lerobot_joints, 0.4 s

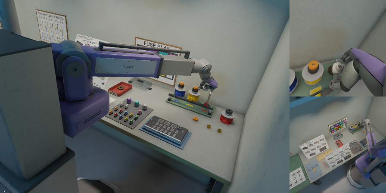R joints 35 84 167 14 -44 10, 717 -385 154, 24 24 -94, 71 -70 0, 13, tips 17 24 105, 17 71 105, 7 32 70, -8 29 64, -17 31 57. Torso joints 689. Base. Camera -396 -541 656, 77 40 -49, 50 -86 10
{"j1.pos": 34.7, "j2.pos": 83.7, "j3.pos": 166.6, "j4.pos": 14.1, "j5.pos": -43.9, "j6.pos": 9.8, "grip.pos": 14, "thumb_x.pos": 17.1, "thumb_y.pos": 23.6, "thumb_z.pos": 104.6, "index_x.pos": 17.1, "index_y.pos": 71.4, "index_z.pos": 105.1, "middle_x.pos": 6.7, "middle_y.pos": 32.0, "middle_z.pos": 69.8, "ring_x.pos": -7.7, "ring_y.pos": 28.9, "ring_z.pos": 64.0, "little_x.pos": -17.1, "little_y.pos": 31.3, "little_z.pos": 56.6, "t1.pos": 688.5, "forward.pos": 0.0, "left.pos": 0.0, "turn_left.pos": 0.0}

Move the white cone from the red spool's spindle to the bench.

{"j1.pos": 29.5, "j2.pos": 74.8, "j3.pos": 75.9, "j4.pos": -15.9, "j5.pos": -35.6, "j6.pos": 54.8, "grip.pos": 0, "thumb_x.pos": 17.2, "thumb_y.pos": 30.3, "thumb_z.pos": 102.4, "index_x.pos": 17.8, "index_y.pos": 65.3, "index_z.pos": 102.9, "middle_x.pos": 6.6, "middle_y.pos": 31.8, "middle_z.pos": 70.4, "ring_x.pos": -7.9, "ring_y.pos": 29.2, "ring_z.pos": 62.5, "little_x.pos": -16.6, "little_y.pos": 31.3, "little_z.pos": 57.4, "t1.pos": 688.5, "forward.pos": -0.1, "left.pos": 0.1, "turn_left.pos": 0.0}
